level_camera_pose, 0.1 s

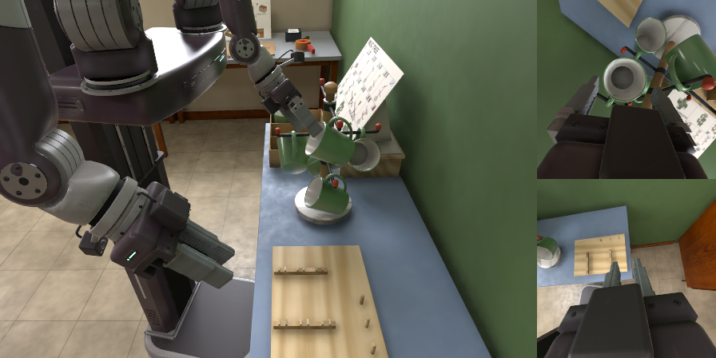R -75 333 283, 70 71 2, 4 -1 -100, 26. L 74 369 716, 60 79 -13, -26 34 90, 94. Base. Camera 686, -2 58 81, 100 4 0
R481583321570571502504499400026 L518592429560579487474534590094 B500500500

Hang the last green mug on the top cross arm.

L520586433558581495461534585094
